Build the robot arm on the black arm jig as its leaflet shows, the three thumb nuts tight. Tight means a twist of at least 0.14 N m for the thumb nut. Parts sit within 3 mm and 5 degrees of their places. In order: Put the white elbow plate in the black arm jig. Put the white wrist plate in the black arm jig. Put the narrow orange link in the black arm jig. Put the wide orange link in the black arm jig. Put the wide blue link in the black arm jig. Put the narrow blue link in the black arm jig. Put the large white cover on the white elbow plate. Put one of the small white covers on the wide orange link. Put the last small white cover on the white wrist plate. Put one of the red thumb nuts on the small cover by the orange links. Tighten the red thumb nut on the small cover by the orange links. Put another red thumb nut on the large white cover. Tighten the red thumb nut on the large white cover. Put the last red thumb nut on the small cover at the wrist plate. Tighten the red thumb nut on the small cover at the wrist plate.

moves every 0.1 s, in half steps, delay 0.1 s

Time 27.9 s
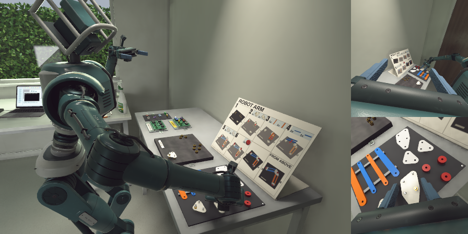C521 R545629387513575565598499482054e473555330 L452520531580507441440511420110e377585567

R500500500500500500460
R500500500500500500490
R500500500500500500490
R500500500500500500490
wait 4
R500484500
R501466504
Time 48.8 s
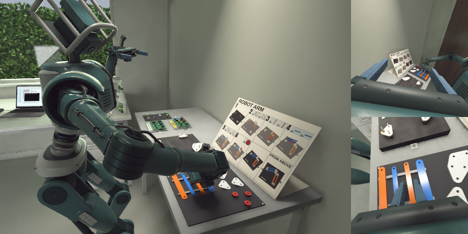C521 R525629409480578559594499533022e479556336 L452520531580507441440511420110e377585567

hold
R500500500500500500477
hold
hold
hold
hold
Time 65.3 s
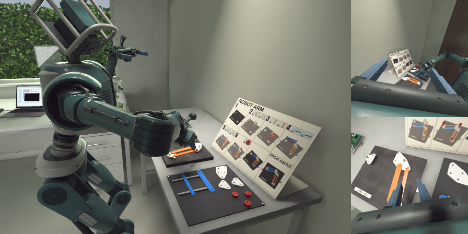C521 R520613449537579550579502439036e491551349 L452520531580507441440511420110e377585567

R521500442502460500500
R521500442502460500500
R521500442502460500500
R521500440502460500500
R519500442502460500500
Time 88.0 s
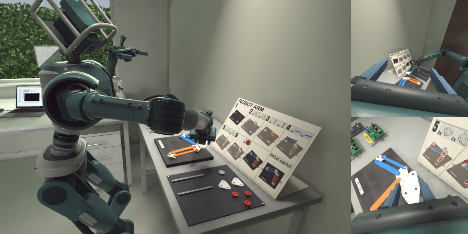C521 R535612460512574567598500483046e498543362 L452520531580507441440511420110e377585567

R483518531
R492512513
hold
hold
hold
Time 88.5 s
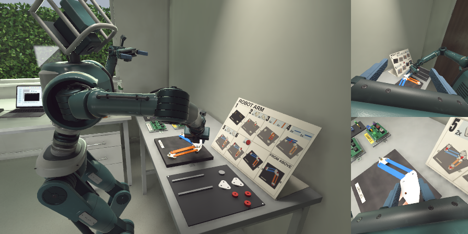C521 R530616469512574566598500483046e501541369 L452520531580507441440511420110e377585567

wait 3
R502502510
R501506518
R502508524
R502508522502502500500
R502510514
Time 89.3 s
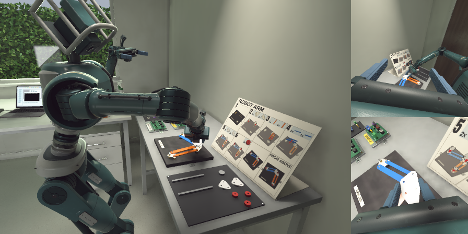C521 R530617473512574567598500483046e501541372 L452520531580507441440511420110e377585567

R501512506500500500500
R500514502
R500512500
R500514498
R500514498
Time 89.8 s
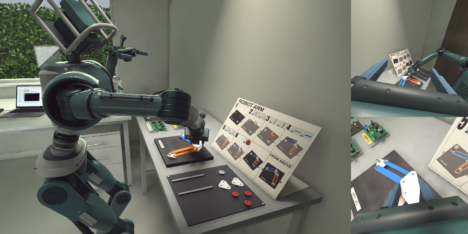C521 R530620474512573567598500482046e502543375 L452520531580507441440511420110e377585567

R500514500
R500512500
R500508500
hold
hold
R500504500500500500514
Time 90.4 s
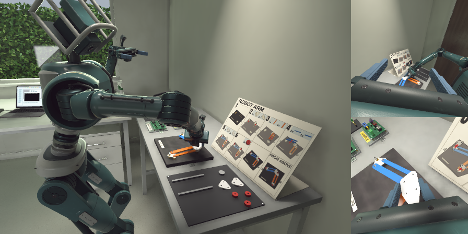C521 R530623474512573567598500482046e502545375 L452519531580507441440511420110e377585567

R500504500500500500508
hold
hold
R500496500
R502484498
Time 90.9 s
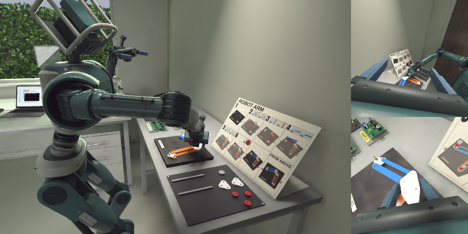C521 R530623474512573567598500482054e502545375 L452520531580507441440511420110e377585567

R505466491
R514454471498504502500
R525450451498510502500
R535460428500514500500
R542476410500516500507
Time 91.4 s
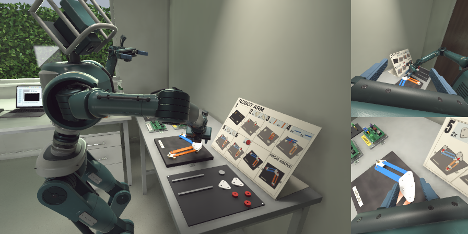C521 R533614469514574566598500479054e501541369 L452520531580507441440511420110e377585567

R547490401498514502500
R549496399498514502500
R549502399498514502500
R549502399498516500500e470506450
R551502399498516500500e471504456
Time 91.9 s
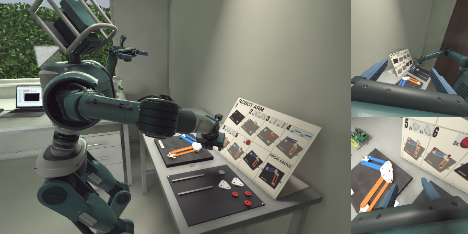C521 R545611443522574563594501466061e493543351 L452520531580507441440511420110e377585567

R549500401498516500500
R549508401498516502500
R545516404498516500500
R539528417498514500500
R532534434498510500500
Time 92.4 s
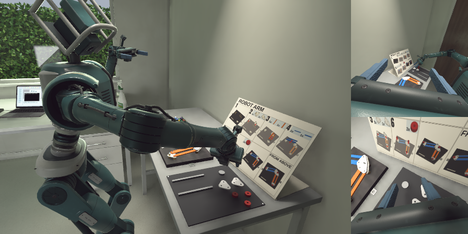C521 R559613417531576558588501452061e486546342 L452519531580507441440511420110e377585567

R523534454500508500500
R513528470500506500500
R506514487
R504504497
hold
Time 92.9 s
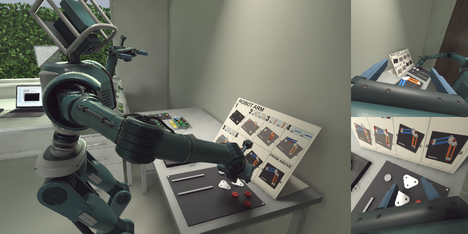C521 R564620406534576556585501447061e485550340 L452519531580507441440511420110e377585567

hold
hold
R505512507
R510522515
R511530517
R510528513498500498500
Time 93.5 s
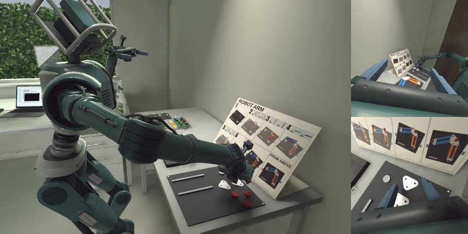C521 R565622407534576555585501447061e486551342 L452520531580507441440511420110e377585567

R505526505
R502522502
R500514500
hold
hold
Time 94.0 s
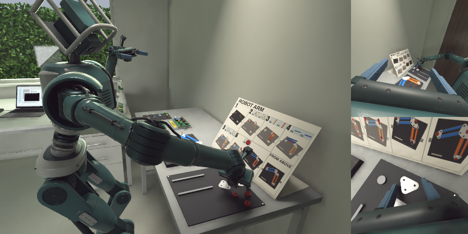C521 R567628409534576555585500447061e488554345 L452520531580507441440511420110e377585567

R500500500500500500460
R500500500500500500460
R500500500500500500460
R500500500500500500460
R500500500500500500490
